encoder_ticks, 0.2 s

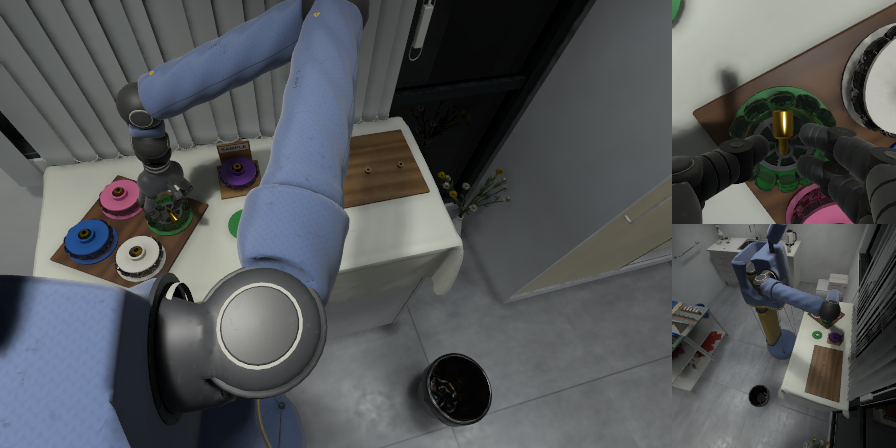R joints 98 20 -117 118 -57 -6 62, 596 35 984, 2 14 -99, -53 84 11, 25, tips 0 -25 177, 15 23 178, -15 23 178. Torso joints 858. Base. Camera -48 -267 1908, 50 -14 -86, -16 -99 7
3166,2277,715,3394,1398,1978,2759,25,0,-25,177,15,23,178,-15,23,178,858,0,0,2048

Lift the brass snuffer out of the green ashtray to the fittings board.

3148,2275,707,3399,1406,1926,2779,25,0,-24,176,15,22,178,-15,23,178,858,0,0,2048
